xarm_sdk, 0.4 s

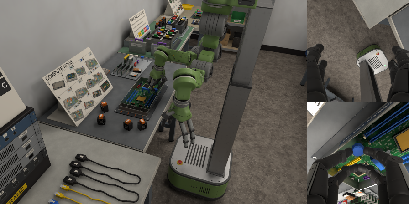R 376 114 57, 17 -13 -98, 61 80 0, 17, tips 17 -16 146, 18 17 146, -18 4 142, -18 -5 142. L 115 607 179, 0 0 -100, 81 -58 0, 126, tips 18 74 147, 18 -74 147, -18 -74 147, -18 74 147. Base. Camera -8 1360 863, 24 -78 -58, -94 -33 4
right.set_servo_cartesian([376.5, 114.1, 57.2, 180.0, 12.3, 142.7])
right.set_gripper_position(117)
right.move_thumb(17.3, -16.1, 145.8)
right.move_index(18.4, 17.3, 145.5)
right.move_middle(-18.4, 4.4, 141.9)
right.move_ring(-18.4, -4.7, 141.7)
left.set_servo_cartesian([114.7, 607.5, 179.0, 179.8, 0.1, 54.4])
left.set_gripper_position(850)
left.move_thumb(18.4, 74.0, 146.6)
left.move_index(18.4, -74.1, 146.5)
left.move_middle(-18.4, -74.1, 146.5)
left.move_ring(-18.4, 74.1, 146.5)
base.move(0.0, 0.0, 0.0)

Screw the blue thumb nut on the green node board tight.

right.set_servo_cartesian([376.4, 113.3, 57.5, 180.0, 12.3, 142.0])
right.set_gripper_position(142)
right.move_thumb(17.8, -18.6, 145.2)
right.move_index(18.4, 18.6, 145.8)
right.move_middle(-18.4, 5.8, 142.2)
right.move_ring(-18.4, -6.0, 142.1)
left.set_servo_cartesian([114.5, 607.1, 179.3, 179.8, 0.1, 54.4])
base.move(0.0, -0.1, 0.0)
